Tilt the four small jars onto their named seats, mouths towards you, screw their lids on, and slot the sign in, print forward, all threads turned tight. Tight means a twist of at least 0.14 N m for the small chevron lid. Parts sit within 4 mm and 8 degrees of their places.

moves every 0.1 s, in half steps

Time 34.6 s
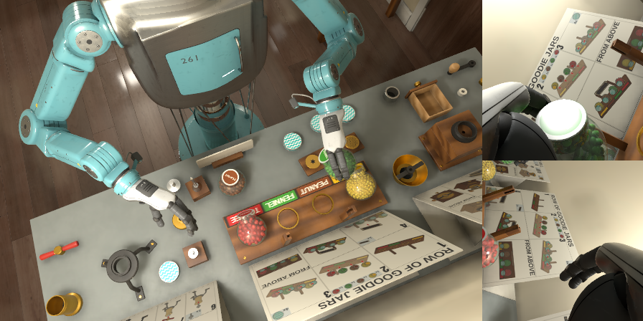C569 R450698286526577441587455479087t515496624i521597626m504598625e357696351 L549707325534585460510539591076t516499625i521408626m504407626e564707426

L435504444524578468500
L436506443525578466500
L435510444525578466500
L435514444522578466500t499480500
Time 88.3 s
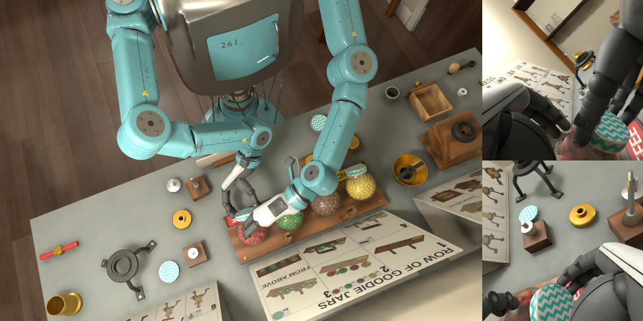C569 R489727299531547417417556501063t515508624i521585626m504585625e441653325 L497725290468592479577538552046t515483624i521422626m504421626e556676375

hold
hold
R500502500
hold
R500502500
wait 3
Rt500505500i500495500m500495500
hold
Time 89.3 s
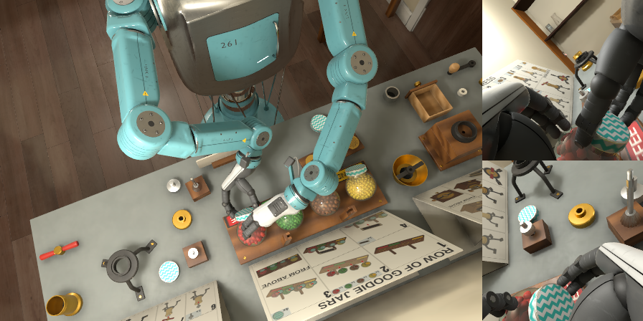C569 R489728300531547417417556501061t515509624i521584626m504584625e441654325 L497725290468592479577538552046t515483624i521422626m504421626e556676375

Rt500505500i500495500m500495500
Rt500504500i500495500m500495500
Rt500499500i499500500m500495500
Rt500502500i500498500m500499500
Rt500511499i500494499m500498499
Rt501519498i500488499m500496499
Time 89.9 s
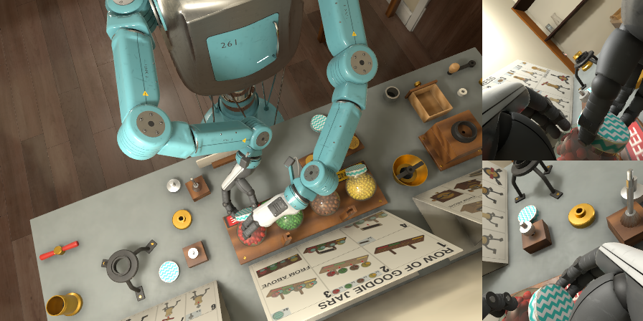C569 R489728299531547417417556501051t515514624i521580625m504579625e441654325 L497725290468592479577538552046t515483624i521422626m504421626e556676375

R500500500505506488500t501520497i500487498m501494498
R500502500511516470500t501520497i499485498m501492499
R501502499520528445500i499485498
R501502499527540425500
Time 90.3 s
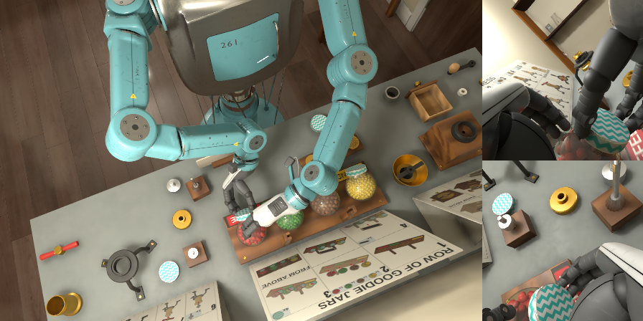C569 R489728300532547418438576519050t515514625i521579625m504578625e434654324 L497725290468592479577538552046t515483624i521422626m504420626e556676375

R501502499534548412500t502520496
R501502499535550407500
R500502497535550407500e387528524
R500500497535550407500
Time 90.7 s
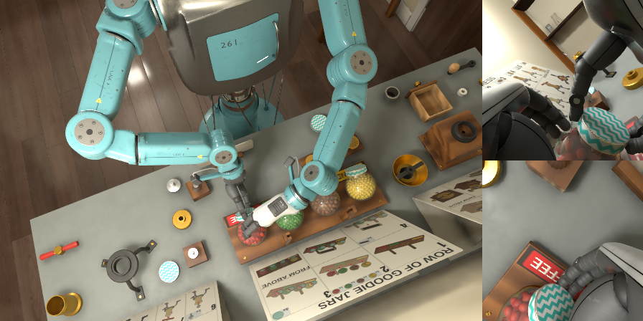C569 R489728299532547418508585552049t515514624i521579625m504578626e411660327 L497725290468592479577538552047t515483624i521422626m504420626e556676375

R500500497531546418500
R500500497525536434500
R499502499516524455500
hold
